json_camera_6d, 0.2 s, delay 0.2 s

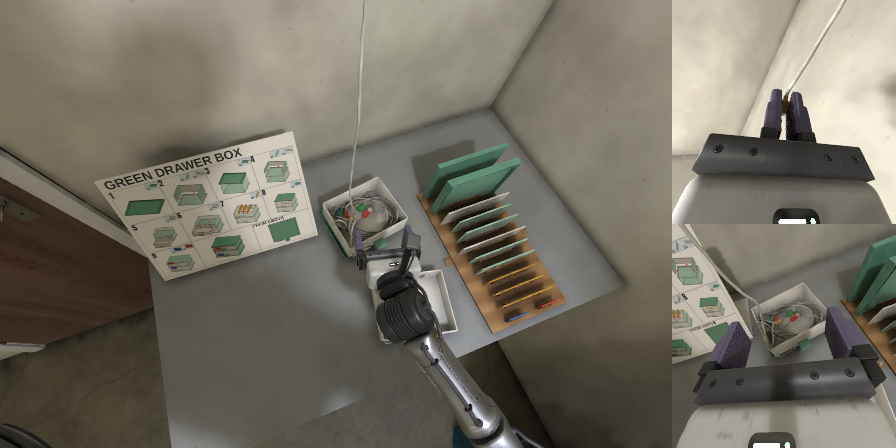R 97 28 633, -11 -73 68, 99 -10 5, 93. L 35 -323 -19, 66 -35 67, -75 -42 52, 10. Base. Head 17 66. Camera 803, 0 -41 -91
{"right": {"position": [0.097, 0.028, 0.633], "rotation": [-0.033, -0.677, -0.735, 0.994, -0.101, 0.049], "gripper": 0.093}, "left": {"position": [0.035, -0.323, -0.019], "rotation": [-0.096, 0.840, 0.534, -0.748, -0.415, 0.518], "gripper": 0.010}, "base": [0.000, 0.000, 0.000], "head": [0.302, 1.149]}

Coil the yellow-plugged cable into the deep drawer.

{"right": {"position": [0.044, -0.004, 0.645], "rotation": [-0.033, -0.676, -0.736, 0.994, -0.100, 0.048], "gripper": 0.060}, "left": {"position": [0.035, -0.323, -0.019], "rotation": [-0.096, 0.840, 0.534, -0.748, -0.415, 0.518], "gripper": 0.000}, "base": [0.000, 0.000, 0.000], "head": [0.302, 1.149]}
